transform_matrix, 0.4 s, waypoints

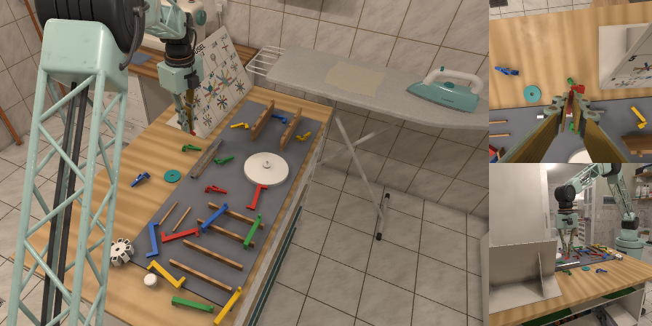R 911 144 976, -3 -2 -100, 91 -41 -2, 9. Base. Camera 70 -247 1726, 68 15 -72, 24 -97 3
matrix: 0.410 0.912 -0.030 0.911 0.912 -0.410 -0.018 0.144 -0.029 -0.020 -0.999 0.976; gripper: 0.009
base: 0.000 0.000 0.000

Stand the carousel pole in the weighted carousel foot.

matrix: -0.125 0.987 -0.100 0.877 0.991 0.119 -0.067 0.208 -0.054 -0.107 -0.993 0.929; gripper: 0.000
